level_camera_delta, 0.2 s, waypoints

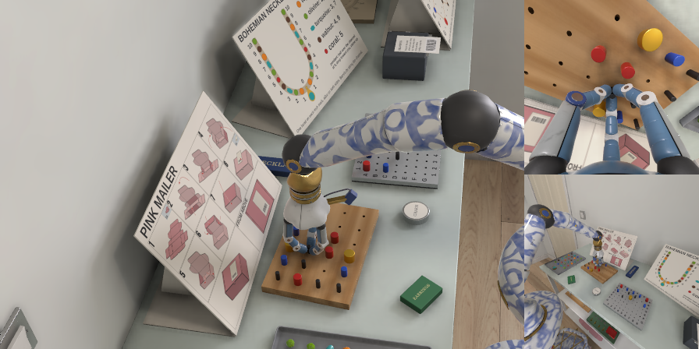R -17 1158 1044, 0 100 1, -32 1 -95, 5, tips 0 -9 147, 9 5 148, -11 6 148. Camera 2017, -7 67 74, 100 10 0

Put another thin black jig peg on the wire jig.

R500494500500500500495t500510494i486492490m514492491
